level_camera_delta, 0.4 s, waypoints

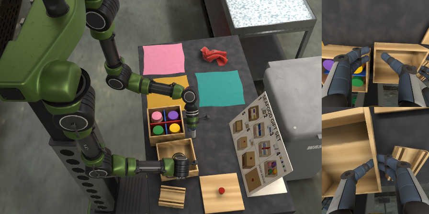R -9 1507 665, 0 100 -1, 9 -1 -100, 1, tips 0 -8 144, 12 9 146, -12 10 146. L 60 1439 853, 0 100 0, 9 0 -100, 26, tips 0 22 145, 12 -21 147, -12 -21 147. Base. Camera 1566, -5 81 58, 100 7 0

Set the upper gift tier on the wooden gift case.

R586499510500500500499t500524485i500480490m500478490 L500500500500500500501t500500500i500500500m500500500 B500500500
